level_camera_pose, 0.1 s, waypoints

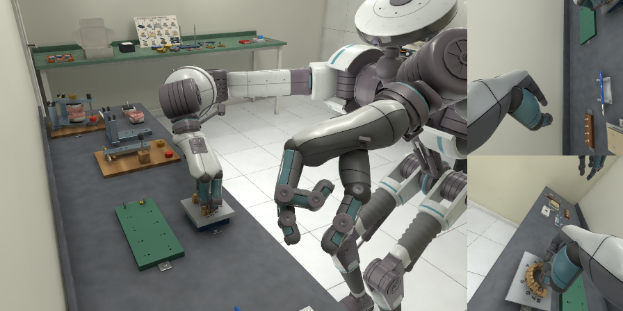R -62 466 694, 0 100 0, 35 0 -94, 0, tips 24 46 133, 28 69 136, 9 55 82. L 90 264 333, -25 70 -67, 96 8 -27, 10, tips 21 -36 153, 23 -80 155, 9 -55 93. Base. Camera 527, 0 44 90, 100 0 0
R484617423500600500535500406000t500500500i500500500m500500500 L522566333475570433596508473010t500500500i500500500m500500500 B500500500

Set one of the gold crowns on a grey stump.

R484617423500600500535500406001t501504498i501496498 Lm500499499 B501500500
